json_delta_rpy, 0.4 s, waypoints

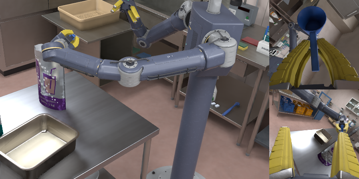R 410 -252 470, 15 98 -15, 91 -7 41, 110. L 699 -45 435, -37 -92 -13, 66 -35 67, 14. Camera 713 1539 1163, -18 -82 -54, -98 17 7

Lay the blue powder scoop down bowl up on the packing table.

{"right": {"position": {"x": 0.0, "y": -0.2, "z": -0.1}}, "left": {"position": {"x": -48.2, "y": 17.6, "z": -54.2}, "rotation": {"roll": 28.0, "pitch": 3.7, "yaw": -3.1}, "grip": 0.00}}
